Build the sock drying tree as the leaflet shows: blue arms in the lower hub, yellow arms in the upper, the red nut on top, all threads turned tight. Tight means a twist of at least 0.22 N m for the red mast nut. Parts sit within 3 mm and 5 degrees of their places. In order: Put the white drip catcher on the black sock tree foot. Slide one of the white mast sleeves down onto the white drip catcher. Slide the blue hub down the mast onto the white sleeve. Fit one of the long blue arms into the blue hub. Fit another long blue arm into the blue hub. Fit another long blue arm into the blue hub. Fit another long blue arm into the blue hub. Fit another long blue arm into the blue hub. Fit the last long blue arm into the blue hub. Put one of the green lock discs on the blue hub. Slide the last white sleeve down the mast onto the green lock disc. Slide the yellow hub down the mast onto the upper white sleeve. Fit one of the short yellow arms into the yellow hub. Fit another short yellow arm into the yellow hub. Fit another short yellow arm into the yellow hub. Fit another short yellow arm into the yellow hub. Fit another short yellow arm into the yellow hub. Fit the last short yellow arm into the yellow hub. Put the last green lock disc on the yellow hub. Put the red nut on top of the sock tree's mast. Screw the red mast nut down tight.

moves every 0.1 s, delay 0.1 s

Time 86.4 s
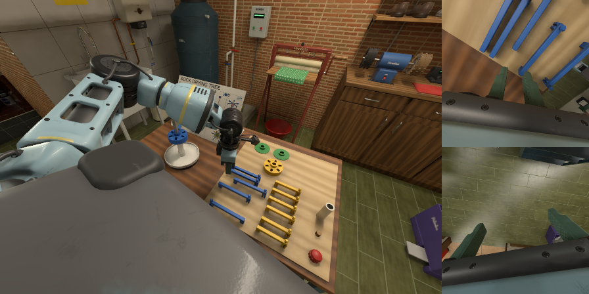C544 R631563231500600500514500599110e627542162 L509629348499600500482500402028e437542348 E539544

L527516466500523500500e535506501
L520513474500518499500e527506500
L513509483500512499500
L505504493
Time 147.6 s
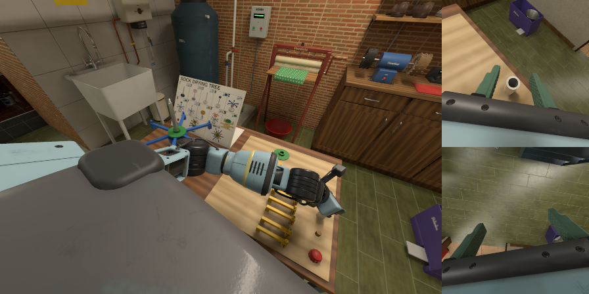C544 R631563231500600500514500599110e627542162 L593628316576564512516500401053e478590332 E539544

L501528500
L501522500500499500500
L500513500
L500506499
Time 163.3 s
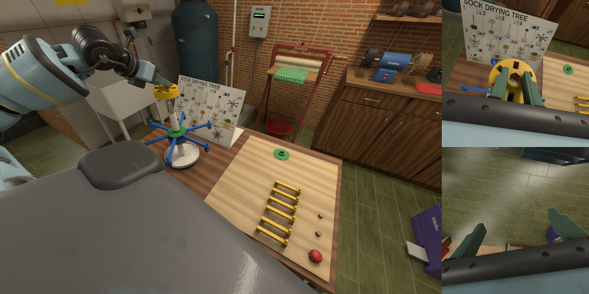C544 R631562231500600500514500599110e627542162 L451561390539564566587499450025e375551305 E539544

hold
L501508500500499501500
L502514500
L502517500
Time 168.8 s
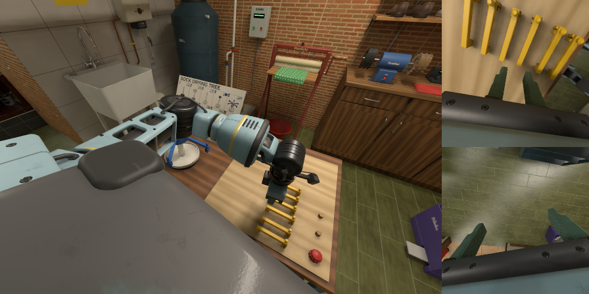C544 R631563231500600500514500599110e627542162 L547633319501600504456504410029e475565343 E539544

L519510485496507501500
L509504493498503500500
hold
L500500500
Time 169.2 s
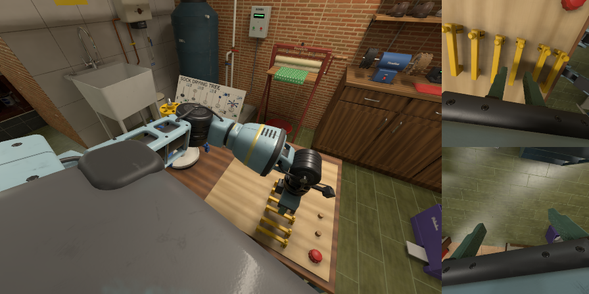C544 R631563231500600500514500599110e627542162 L552636315500600500450500413029e481567341 E539544

hold
L500503500
L500514501
L500524501
L500527501500501500500
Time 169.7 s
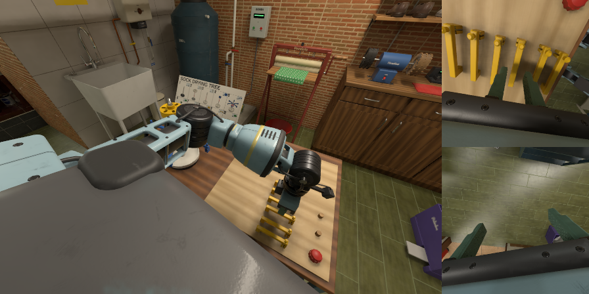C544 R631563231500600500514500599110e627542162 L552639316500600500450500413029e481569340 E539544

L501522501
L500513500
hold
hold
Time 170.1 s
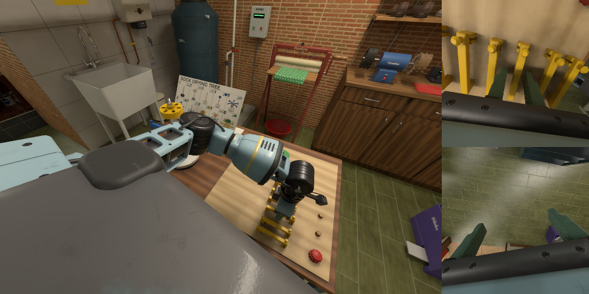C544 R631563231500600500514500599110e627542162 L552648316500600500450500414029e482573339 E539544

L500500500500500500471
hold
hold
hold
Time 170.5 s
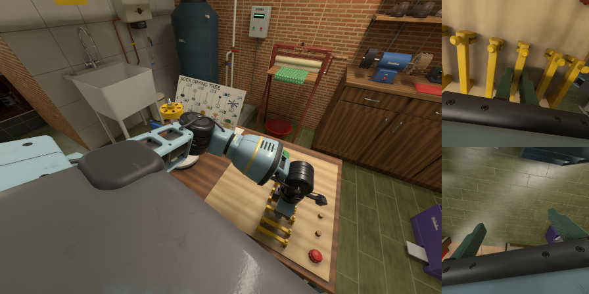C544 R631563231500600500514500599110e627542162 L552648316500600500450500414012e481573339 E539544

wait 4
L500488500e500490502
L499474500500499500500
L496462505500493500500
L490458509500487500500
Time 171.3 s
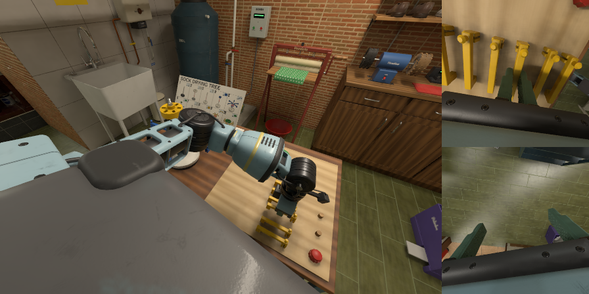C544 R631563231500600500514500599110e627542162 L553642316500600500450501413011e481570340 E539544

L482459519500484500500
L473466526500484500500
L467473531499484500500
L466476533500485501500
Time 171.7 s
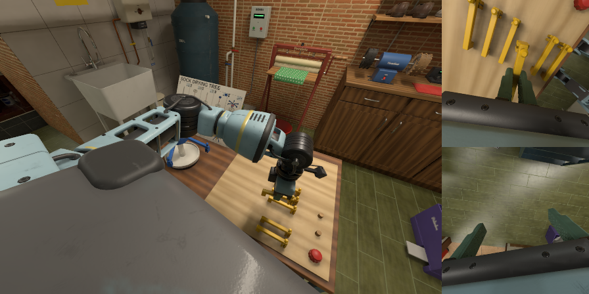C544 R631563231500600500514500599110e627542162 L545626323501600501470501405011e471562345 E539544

L466477534500485501500
L466478534500485500500
L466478534500485500500
L466478533500485500500
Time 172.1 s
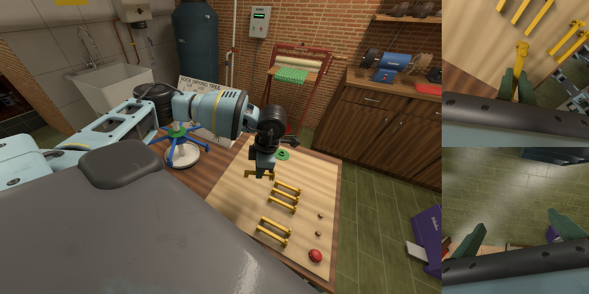C544 R631563231500600500514500599110e627542162 L528615339501600501495501400011e449555349 E539544

L466477534499485500500e464486500
L466478534499485501500
L466478534500485501500
L466477534501485500500
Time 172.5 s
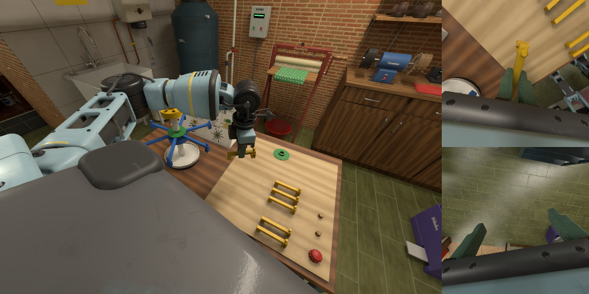C544 R631563231500600500514500599110e627542162 L515606352501600500515500401011e438551348 E539544

L466477533500486500500
L466477533500486500500
L466478534500485500500
L466478535500485500500
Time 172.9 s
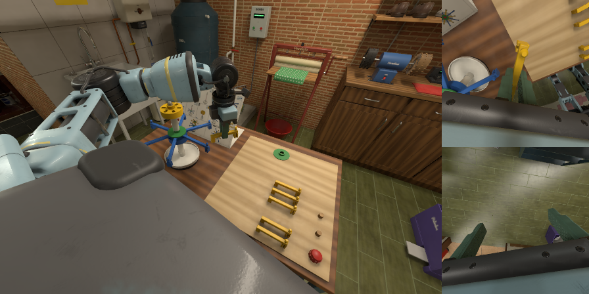C544 R631563231500600500514500599110e627542162 L500596366501600500536500407011e425548346 E539544

L466478534500485501500e485491494
L466477534500485501500e488490495
L466477534500485500500
L465480533500485500500
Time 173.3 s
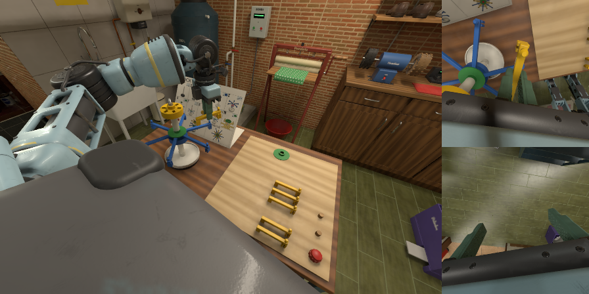C544 R631563231500600500514500599110e627542162 L483585383500600500559499419011e418544343 E539544

L466477534501485500500
L466478534501485501500
L466480533500485501500
L469486531500485500500
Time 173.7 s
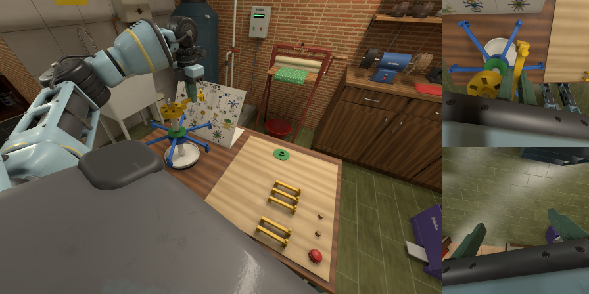C544 R631563231500600500514500599110e627542162 L469577395501600500574499432011e417542342 E539544

L478500522501487500500
L489512512501489501500
L496512505
L500504502500498500500
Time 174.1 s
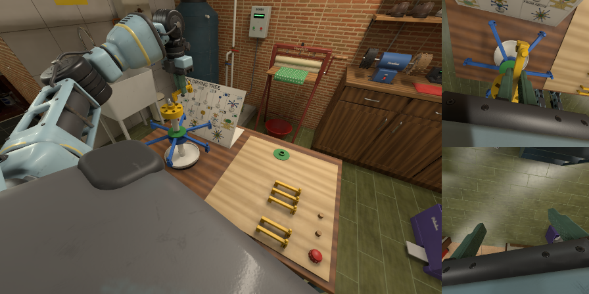C544 R631563231500600500514500599110e627542162 L459576404500600500586500448011e418541343 E539544

hold
hold
L500501499
L500502499
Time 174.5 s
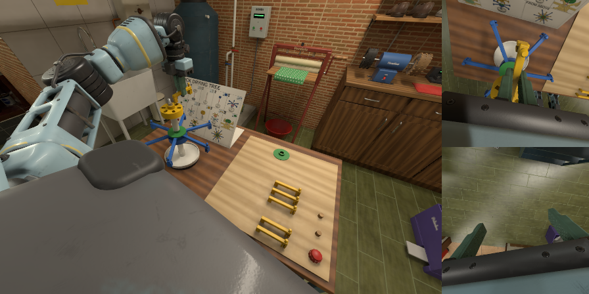C544 R631563231500600500514500599110e627542162 L459577405500600500587500450011e418542343 E539544

L500504498
L501505498
L501506499
L500506500
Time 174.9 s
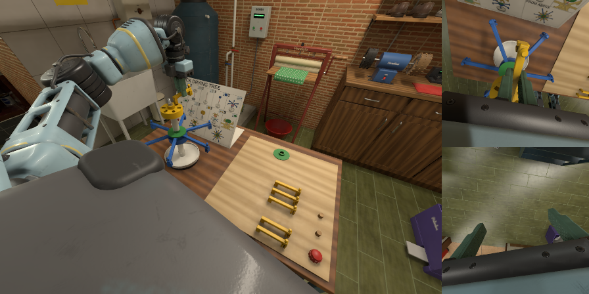C544 R631563231500600500514500599110e627542162 L459578404500600500586500450011e417542342 E539544

L500506500
L500506500
L500506500
L500505500
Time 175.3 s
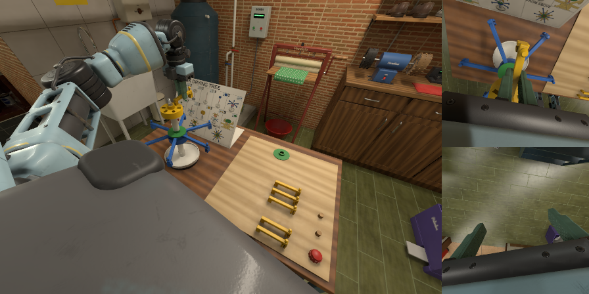C544 R631563231500600500514500599110e627542162 L460581404500600500586500450011e417544342 E539544

L500505500
L500506500
L500506500
L500504500
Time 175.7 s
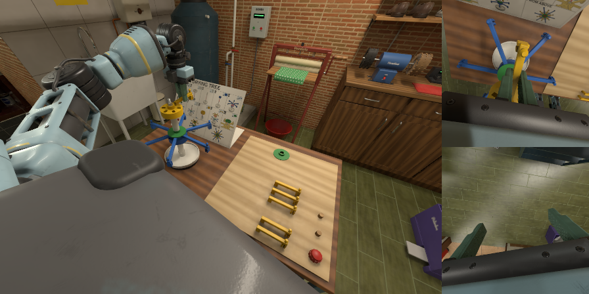C544 R631563231500600500514500599110e627542162 L459583404500600500586500450011e416544342 E539544

L500500500
hold
hold
hold
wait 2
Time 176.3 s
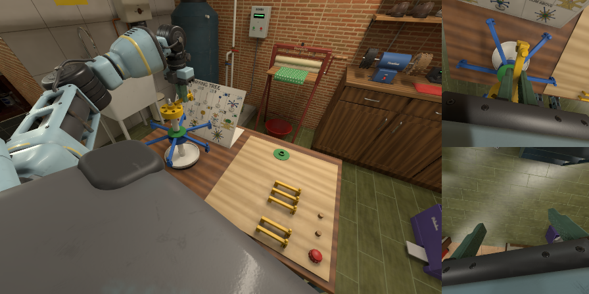C544 R631563231500600500514500599110e627542162 L459584404500600500586500450011e416544342 E539544

L500500500500500500517
hold
hold
hold
hold
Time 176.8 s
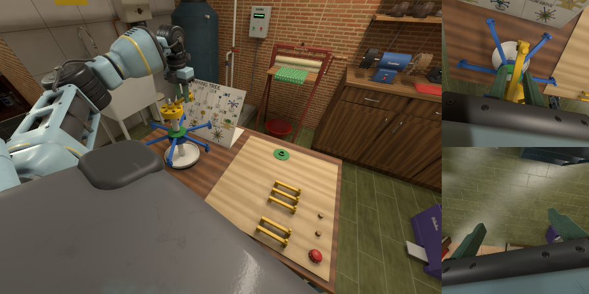C544 R631563231500600500514500599110e627542162 L459584404500600500586500450028e416544342 E539544

L500492500
L500479500
L506473493500505501500
L515476482500514501500
L524491472500519500500
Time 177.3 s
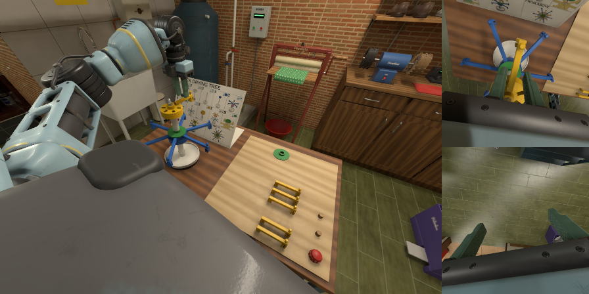C544 R631563231500600500514500599110e627542162 L460577403500600500585500448028e417542342 E539544

L529511466500518500500
L531525463500516500500
L532528462500516500500
L533527462500516500500
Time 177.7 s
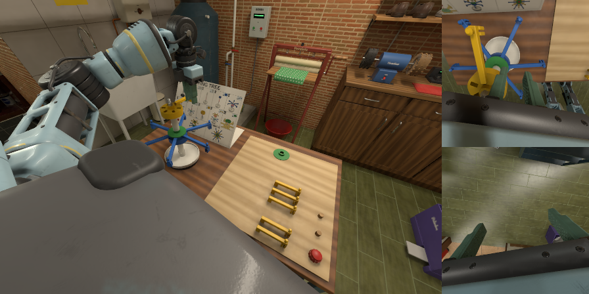C544 R631563231500600500514500599110e627542162 L472579390500600501568501427028e415544342 E539544

L533527462499516500500
L533527461499516500500e507505503
L533527461499517500500
L532526462499517500500
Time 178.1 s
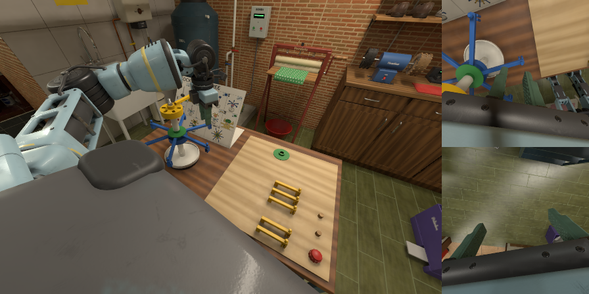C544 R631563231500600500514500599110e627542162 L487591373499600501549501413028e417547343 E539544

L532526462499516500500
L532526463500516500500
L532526462500516500500
L532526462500516500500e528508506
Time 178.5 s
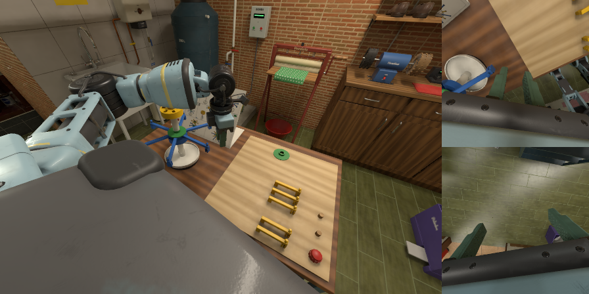C544 R631563231500600500514500599110e627542162 L501602357499600500525501403028e426551346 E539544

L532526462500516499500
L532526463500516499500
L532527462499516500500
L532526462499516500500
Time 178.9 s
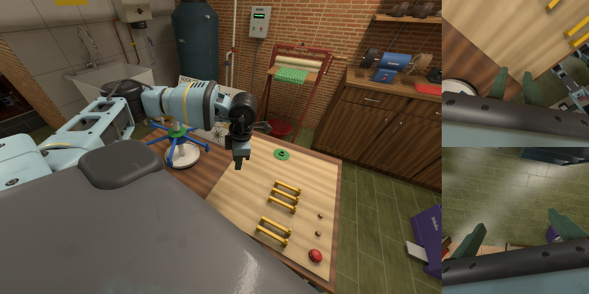C544 R631563231500600500514500599110e627542162 L517615339499600501498501400028e443558349 E539544

L532526462500516500500
L532526462500516500500e543513496
L532526462500516500500
L532525463500516500500
